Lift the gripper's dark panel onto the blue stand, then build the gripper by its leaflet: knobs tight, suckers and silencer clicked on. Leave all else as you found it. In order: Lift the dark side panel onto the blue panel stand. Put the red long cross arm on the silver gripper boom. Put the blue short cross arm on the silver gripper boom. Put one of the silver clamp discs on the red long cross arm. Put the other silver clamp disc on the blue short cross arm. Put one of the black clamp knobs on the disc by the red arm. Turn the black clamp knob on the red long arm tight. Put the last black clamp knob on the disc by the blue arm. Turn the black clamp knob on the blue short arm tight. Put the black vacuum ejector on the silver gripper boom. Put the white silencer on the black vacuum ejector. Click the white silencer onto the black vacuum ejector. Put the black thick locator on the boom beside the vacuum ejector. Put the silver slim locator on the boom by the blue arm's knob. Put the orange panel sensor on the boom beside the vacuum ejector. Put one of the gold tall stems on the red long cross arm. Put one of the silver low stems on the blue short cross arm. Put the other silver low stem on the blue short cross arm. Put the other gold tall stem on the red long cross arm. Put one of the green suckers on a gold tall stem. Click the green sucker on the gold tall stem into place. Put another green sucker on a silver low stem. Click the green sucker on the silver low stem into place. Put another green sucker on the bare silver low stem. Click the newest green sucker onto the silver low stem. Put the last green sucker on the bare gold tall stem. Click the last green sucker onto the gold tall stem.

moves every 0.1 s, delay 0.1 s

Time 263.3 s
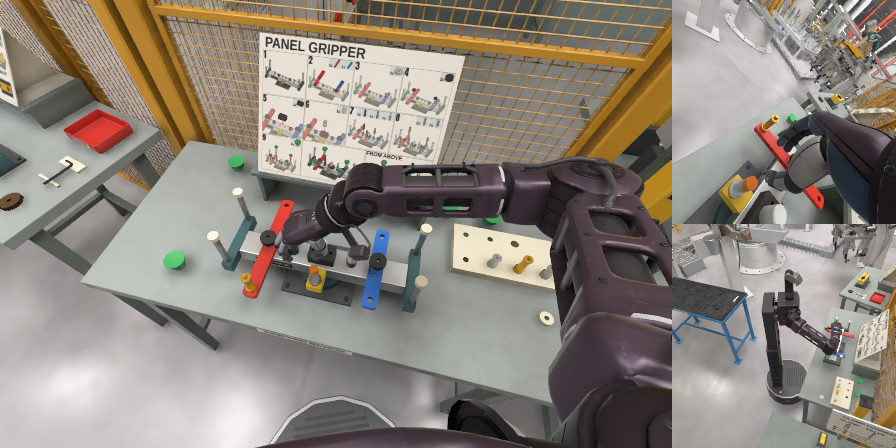C555 R487627321494600502400494501033t513516604i520562605m506562605r491534555l482533550e576572307 E492555

R558496508499506498500
R558496508499506499500e538484470
R557496508499506499500
R557496508500506499500
R557496509500506498500
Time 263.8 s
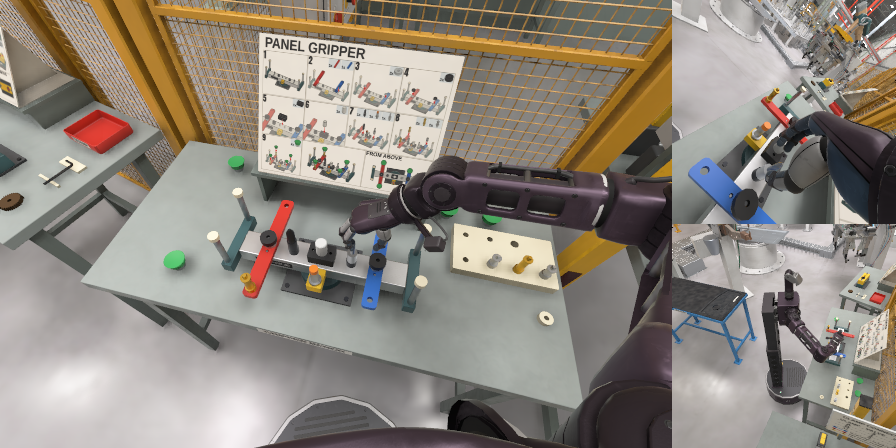C555 R516626325496600501401496512033t513516604i520562605m506562605r491534555l482533550e596565292 E492555

R558496509500507498500
R556496508499506499500
R557496508499506499500
R557496509499506499500
R557496509500507498500
